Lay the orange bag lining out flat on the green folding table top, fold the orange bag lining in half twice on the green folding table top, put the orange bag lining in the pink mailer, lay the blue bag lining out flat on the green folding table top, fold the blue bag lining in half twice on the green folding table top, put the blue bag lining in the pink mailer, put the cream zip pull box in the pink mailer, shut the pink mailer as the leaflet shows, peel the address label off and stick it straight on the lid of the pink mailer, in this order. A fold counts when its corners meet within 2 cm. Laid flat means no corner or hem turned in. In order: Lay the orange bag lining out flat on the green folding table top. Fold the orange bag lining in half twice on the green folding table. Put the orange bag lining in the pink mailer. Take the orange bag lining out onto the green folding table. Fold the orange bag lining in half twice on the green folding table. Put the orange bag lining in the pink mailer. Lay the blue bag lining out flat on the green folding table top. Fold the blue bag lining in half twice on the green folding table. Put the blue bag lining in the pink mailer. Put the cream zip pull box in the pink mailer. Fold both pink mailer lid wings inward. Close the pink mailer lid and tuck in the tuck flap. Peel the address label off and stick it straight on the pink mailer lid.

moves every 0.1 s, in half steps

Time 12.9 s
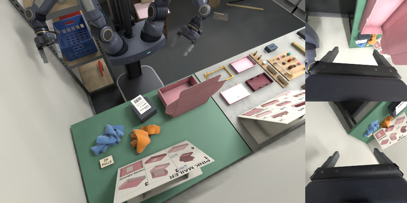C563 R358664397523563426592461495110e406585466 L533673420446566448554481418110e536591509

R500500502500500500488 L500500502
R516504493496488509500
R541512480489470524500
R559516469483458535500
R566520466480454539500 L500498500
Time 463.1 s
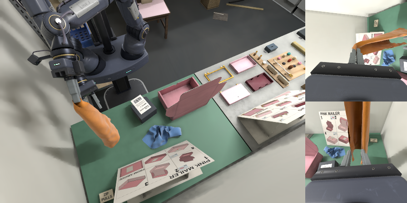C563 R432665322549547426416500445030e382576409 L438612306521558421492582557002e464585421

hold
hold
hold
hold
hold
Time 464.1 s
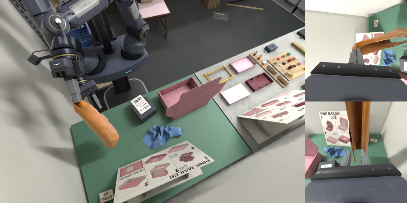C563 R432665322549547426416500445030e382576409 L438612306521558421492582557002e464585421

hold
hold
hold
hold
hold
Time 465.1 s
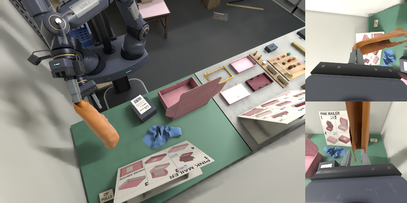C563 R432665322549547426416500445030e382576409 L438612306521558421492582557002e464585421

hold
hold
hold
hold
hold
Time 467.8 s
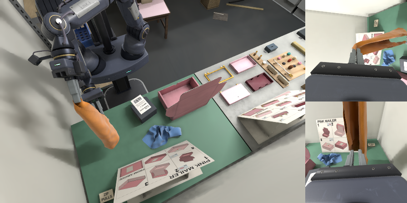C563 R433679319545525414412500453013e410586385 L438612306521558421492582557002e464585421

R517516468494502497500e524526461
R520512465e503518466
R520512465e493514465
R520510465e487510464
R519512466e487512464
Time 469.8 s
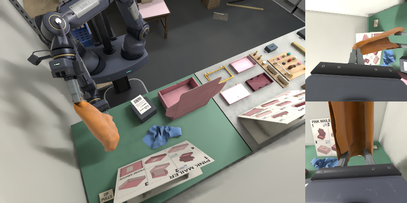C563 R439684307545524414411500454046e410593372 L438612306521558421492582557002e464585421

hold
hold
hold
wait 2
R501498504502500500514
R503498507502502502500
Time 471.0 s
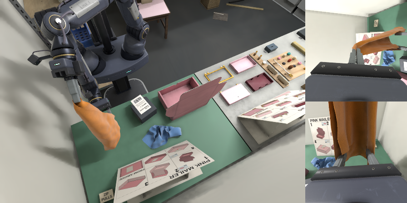C563 R440683308542527413410500456060e410591375 L438612306521558421492582557002e464585421

R501474506
R499468506
R499466508
R499468508
R499468506
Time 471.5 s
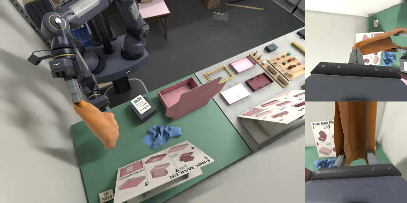C563 R440676309542527413410500456060e403586381 L438612306521558421492582557002e464585421

R499478504
hold
hold
hold
hold
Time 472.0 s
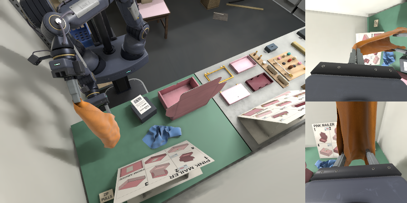C563 R440673309542527413410500457060e400584383 L438612306521558421492582557002e464585421

hold
hold
hold
hold
hold
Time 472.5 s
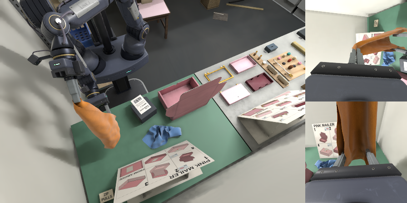C563 R440673309542527413410500457060e400584383 L438612306521558421492582557002e464585421

hold
hold
R501498504500500500490
R503496505500502500490
R503496505500500500490
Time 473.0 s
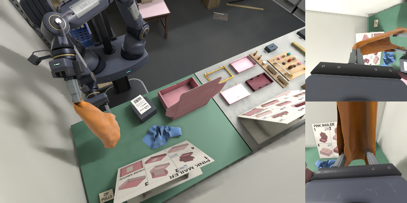C563 R441673310542527413410500457060e400584383 L438612306521558421492582557002e464585421

R503498505500500500500
R501498504500500500490
R503498505500500500490
R503496505500500500490
R503496507500500500460
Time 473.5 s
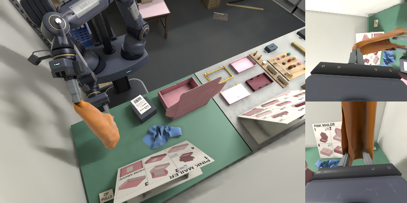C563 R441673310542527413410501457039e400584384 L438612306521558421492582557002e464585421

R503496507
R503498505
hold
R502498502
hold
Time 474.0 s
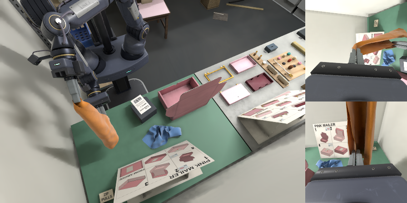C563 R442673311542527413410501457002e400584384 L438612306521558421492582557002e464585421

hold
hold
hold
hold
hold
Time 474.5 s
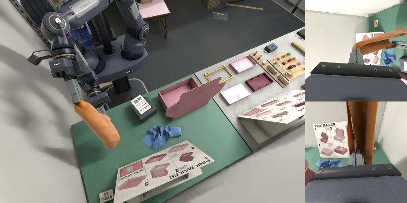C563 R442673311542527413410501457002e400584384 L438612306521558421492582557002e464585421

hold
hold
hold
hold
hold
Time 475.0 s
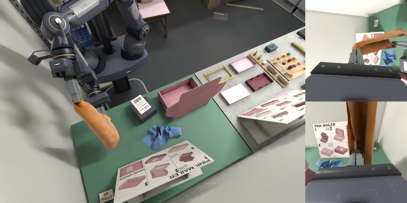C563 R442673311542527413410501457002e400584384 L438612306521558421492582557002e464585421

hold
hold
hold
hold
hold
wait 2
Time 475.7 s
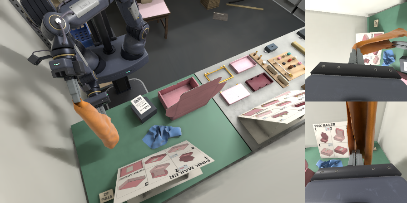C563 R442673311542527413410501457002e400584384 L438612306521558421492582557002e464585421

hold
hold
hold
hold
hold
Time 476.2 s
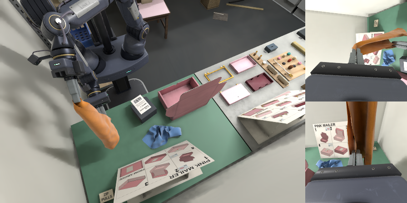C563 R442673311542527413410501457002e400584384 L438612306521558421492582557002e464585421

hold
hold
R494496511505496507500 L503498505500486516500
R487492520512494514500 L509498509499472532500
R482490526515492519500 L510498512500464542500
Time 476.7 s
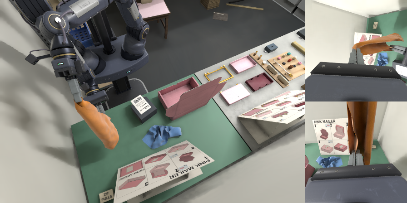C563 R440672313542534416411497454002e395582387 L439612307522560424473579555002e464585420

R482490528515490519500 L510498512499464544500
R480490527517490519500 L513500510499460548500
R480490527517490519500 L511500510501460549500
R480488527517490521500 L508498511501462547500
R480490525515490520500 L510498512499462544500
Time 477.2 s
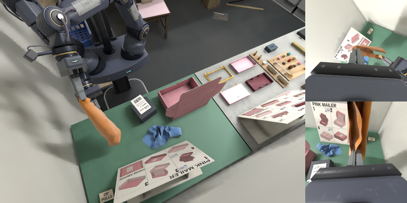C563 R434670319541554426417490446002e377578398 L442613309520570431427557537002e464586419

R480490523513490520500 L510500514499462544500
R479490519513490522500 L510500516500462542500
R477488517513486522500 L509500518502462543500
R476482515509484524500 L511500520501462545500
R468482509506484527500 L511502524501460547500
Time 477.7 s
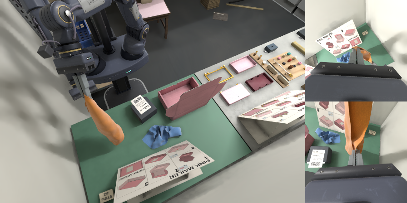C563 R428667323538568438427481435002e378577412 L444613312514577438403523507002e465586419

R465482507506484529500 L508504526503460545500
R461482504506482529500 L506506527503460545500
R459482502506482529500 L506506525504458543500
R461482502505482531500 L506504527504458543500
R461482502505482531500 L508504527503458545500
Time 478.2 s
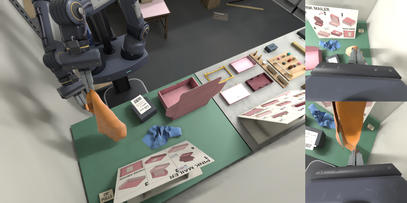C563 R418662324527580447445467423002e390577422 L446615318504582443406484471002e469584423

R461482502505480531500e531504507 L508504527503460545500
R459482502508480529500 L506506527505460545500
R461480502508480529500 L506508529508460544500
R463476505510480528500 L507510531512460544500
R465472507512478528500 L506514537517460545500
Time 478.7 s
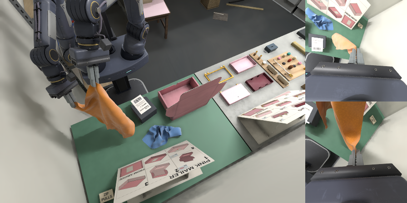C563 R408657324514589457470462412002e395578423 L447617325490585448436455438002e475581429

R467472507514478526500 L506518541524464542500
R469470507516478525500 L504522543528468541500
R470468510519478523500 L503522545532470541500
R472466510519478521500 L501522547534470544500
R472464510519478521500 L501522547534470542500
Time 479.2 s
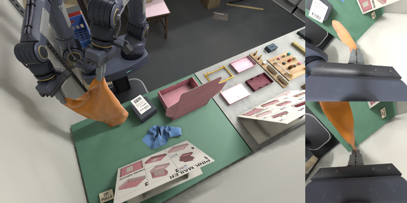C563 R400649326501596473496473404002e394577419 L448623336469589466475458413002e481580432

R470464510519478521500 L501522547532472541500
R470466510519478523500 L501520545532472541500
R470466512519478523500 L501520547534470542500
R470466514519478523500 L499520548534470540500
R466470521519482519500 L494522554531472535500
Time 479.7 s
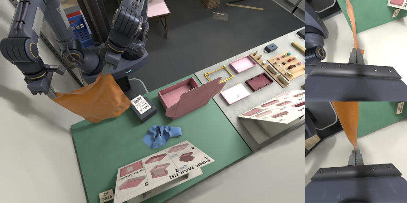C563 R393640328486598488519491402002e392577413 L448629348445581480511484402002e488580437

R465476531520484517500 L487522559530474531500
R466486539518488513500e499500504 L478522563525478522500
R467492548519492511500 L472524567524482516500
R468496552517496509500 L468524566521484511500
R470498554517496509500 L466524566519486509500
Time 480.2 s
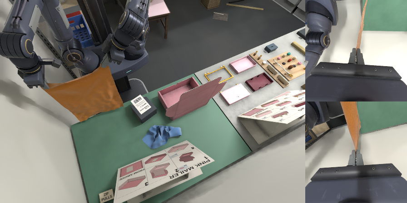C563 R384638339476597502527508404002e391577415 L442635364435574486530508405002e492579447

R470500552515498508500 L468522564517488507500
R473500546513498506500 L471518558515488506500
R483498532510498503500 L480512539509492505500
R492498515
L499500504502500500500
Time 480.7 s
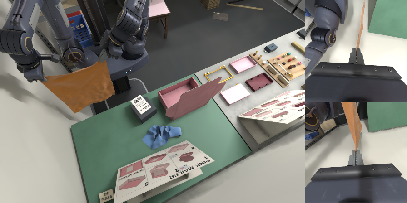C563 R380638347473596509528517405002e390577419 L437639373432572487535517408002e494579455

hold
hold
hold
hold
hold
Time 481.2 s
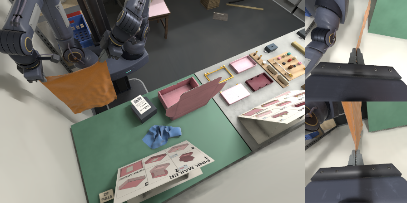C563 R380638346473596509528517405002e390577419 L437639373432573488535518408002e494579455

hold
hold
hold
hold
hold
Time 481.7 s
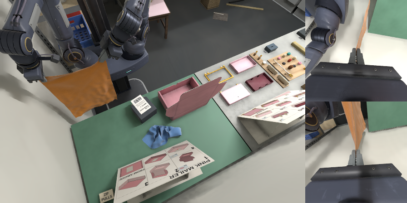C563 R380638346473596509528517405002e390577419 L437639373432573488535518408002e494579455

hold
hold
hold
hold
hold
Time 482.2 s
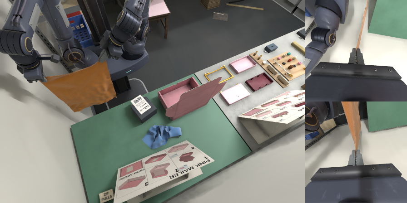C563 R380638346473596509528517405002e390577419 L437639373432573488535518408002e494579455

hold
hold
hold
hold
hold
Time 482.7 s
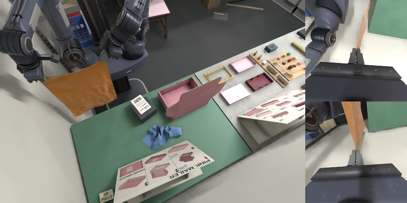C563 R380638346473596509528517405002e390577419 L437639373432573488535518408002e494579455

hold
hold
hold
hold
hold
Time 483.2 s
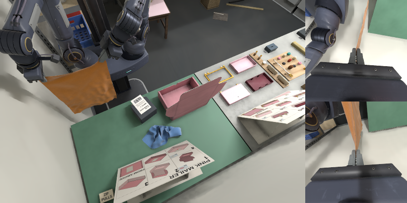C563 R380638346473596509528517405002e390577419 L437639373432573488535518408002e494579455

hold
hold
hold
hold
hold
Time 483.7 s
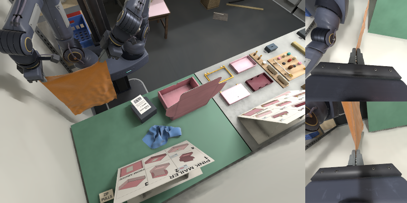C563 R380638346473596509528517405002e390577419 L437639373432573488535518408002e494579455

hold
hold
R497530506 L497526506500500498500
R495564507 L495556507
R493592507498498500500 L493584507498500498500
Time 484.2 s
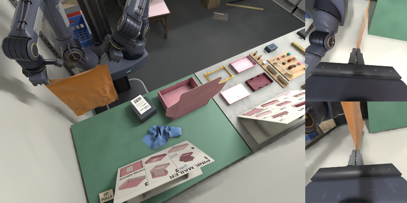C563 R379647347472596509528517405002e390577419 L436646374433573488535517408002e494579454

R491604507496496499500 L493594507
R491612509 L491602509499500496500
R491614509496498499500 L491604509499500496500
R493612505496496499500 L493602505497498495500
R495614503494496497500e504502446 L498606502495498495500
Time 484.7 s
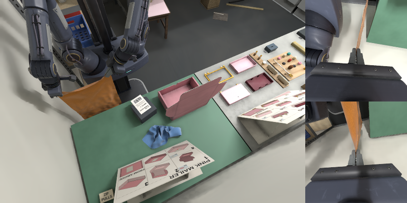C563 R377676348472596506531515406002e388577411 L434673375435575486536514408002e492580443

R501612494490496497500e520506436 L501606492493496495500
R507608483486494496500e540512425 L507604481489492494500
R517606468483492495500 L515604468485490492500
R523596455481492495500 L523596457483490491500
R531574440481492495500 L531576442483492491500e538552421
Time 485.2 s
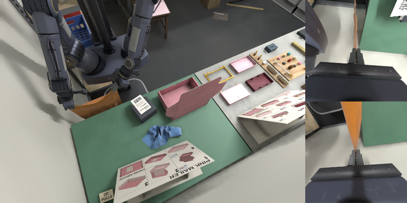C563 R380704341475597493536502407002e400581390 L437700367441576474543502410002e495588420

R537544429483492493500 L539546429485494494500
R540522421483492493500 L543524419485498494500
R541506417485492494500 L541510415487498494500
R543500415487492494500 L541502413487498494500
R543498414487492494500 L544500412487500494500
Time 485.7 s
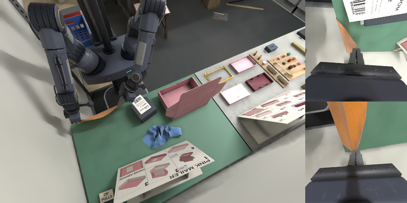C563 R391709320481596479541489410002e405588378 L448705346446576464544489411002e498596409

R541496415489494494500e517522466 L543498415489500494500
R541494417489496494500 L543494417491500495500
R540490421490498497500 L540488421491498495500
R538486425492498497500 L538486425492498497500
R538484425494498497500 L537484427494500497500
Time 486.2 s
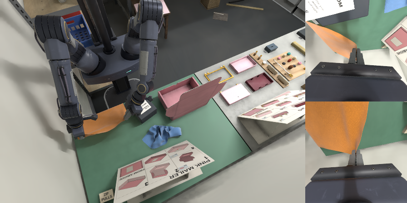C563 R402707298485595472543480412002e409593370 L459703324448575458544481412002e495600402

R536484424494500497500 L537484427494500497500
R538484425 L538484425494500497500
R537482427494500497500 L538482425494500497500
R537484431e517534470 L535484430
R529486440494500497500e518532474 L529486442496498499500
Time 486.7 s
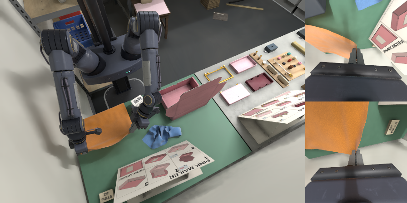C563 R411703279487594469543477413002e412601362 L468700305450575456543478412002e493607394

R518490464e511520483 L519490466496498499500
R506494489 L508494489
hold
hold
hold
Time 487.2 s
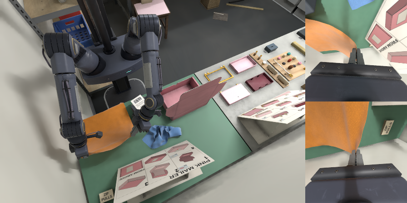C563 R413702276488594467543475413002e413603360 L470699302450574455543476413002e492609392

hold
hold
hold
hold
hold
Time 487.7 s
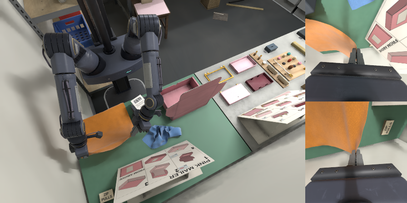C563 R413702276488594467543475413002e413603360 L470699302450574455543476413002e493609392

hold
hold
hold
hold
hold
